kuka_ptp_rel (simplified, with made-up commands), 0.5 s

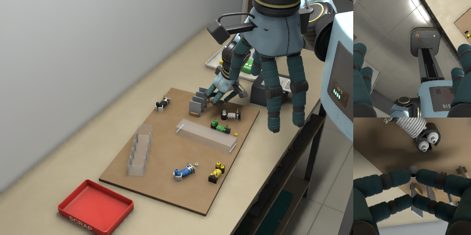R joints 53 114 -110 121 44 -38 16, 193 -544 51, 9 -27 -96, 94 33 0, 4, tips 18 -9 109, 19 11 108, -19 7 109, -19 -7 109. L joints 155 10 -147 47 -24 115 -72, 463 196 634, 0 0 -100, 0 -100 0, 112, tips 19 66 131, 19 -66 131, -19 -66 131, -19 66 131. Torso joints 778. Base. Camera 766 705 1040, -25 -75 -61, -95 32 0

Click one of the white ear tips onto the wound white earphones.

R: PTP_REL {A1 0.94, A2 -1.29, A3 -0.31, A4 1.25, A5 -0.94, A6 -3.94, A7 7.67}
R: GRIP(1.8)
L: PTP_REL {A1 0.07, A2 0.01, A3 0.01, A4 0.09, A5 0.02, A6 -0.02, A7 0.05}
